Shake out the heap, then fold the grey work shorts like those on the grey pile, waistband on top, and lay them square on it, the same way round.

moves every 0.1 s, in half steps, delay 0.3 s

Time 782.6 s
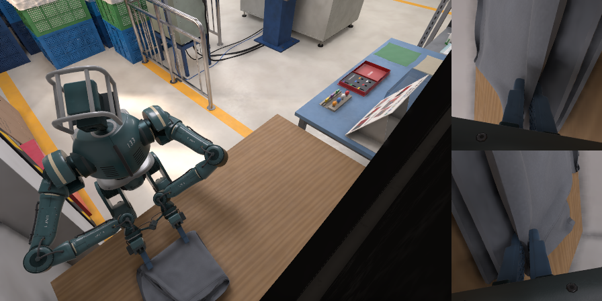C550 R409774327549554432531416456008e324726319 L443775351549554432469584544008e476713418

R490504507 L491502508
R490504507 L491502508
R490504507 L491504508
R490504507 L491504508
R491504505 L494502506
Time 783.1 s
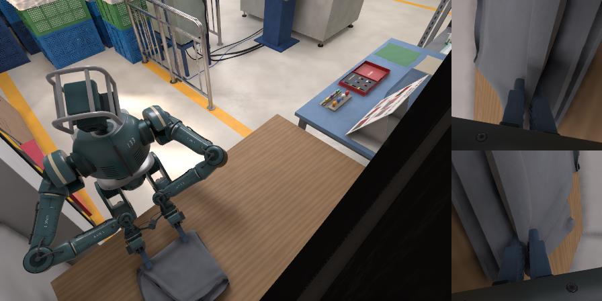C550 R408775327549554432531416456008e324727319 L442776352549554432469584544008e476714418

hold
hold
hold
R500500500501500501510 L501498499500500500510
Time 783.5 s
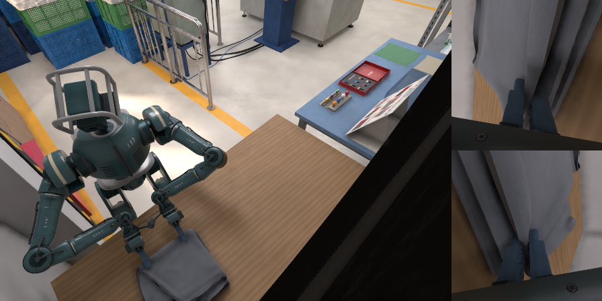C550 R407775328549554431531416456008e323727319 L440776353549554432469584544008e475715417

R501498499501500501516 L503494497500500500516
R501498499 L502494496
R500500500501500501510 L501496499501500501510
R501496499 L502494496
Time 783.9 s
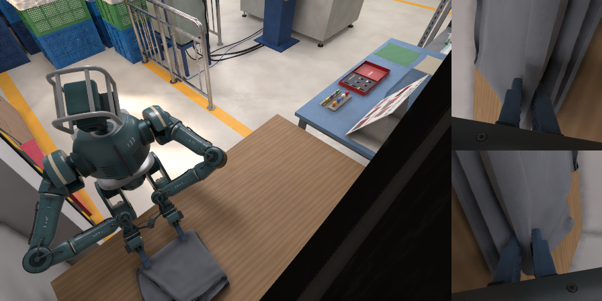C550 R407774328549553431531415456018e323727319 L440776353549554431469584544017e475715417

R500500500 L501496499
R500500500
R499500501 L500498500
R494500508 L496498507
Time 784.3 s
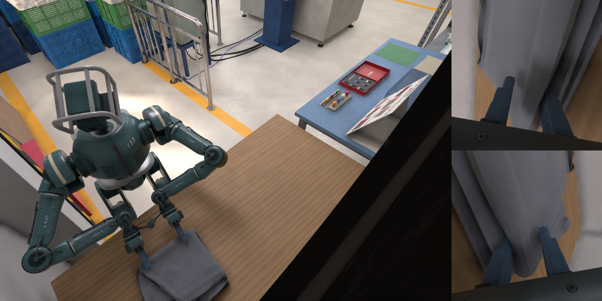C550 R407773327549553431530415456031e323727319 L441774352549554431469584544031e476713418

R490500515503500503500 L488498514
R487500521 L487498518501500501500
R487498518501500501503 L485500519501502501503
R487498518501500501503 L487500518503500500500
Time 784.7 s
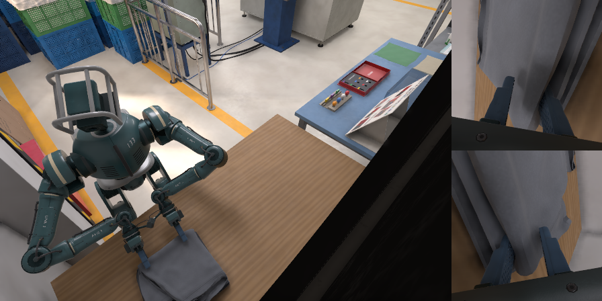C550 R407773328549554431531416456032e323726319 L441774352549554432468584544032e476713418

R487498518501500501500 L485500519503500500500
R488500520501500501500 L487498518501500501500
R487500518501500501500e506498500 L487500518501500501500
R487500518501500501500 L487500518501500501500
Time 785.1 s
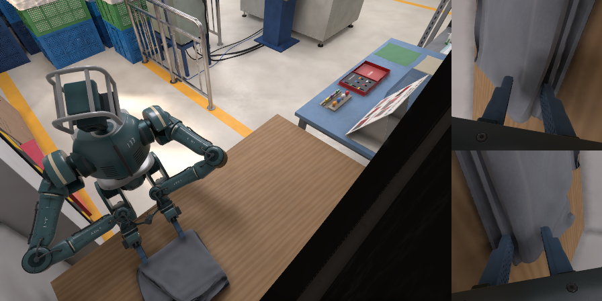C550 R403773332548556432532417454035e322727319 L437774357548556432468583546035e476714418

R487498518501500501500 L487498518501500501500e497496494
R488500520 L487498518501500501500
R488498520504500502509 L488496517504500502509
R491484514514500509500 L490486512514500509500
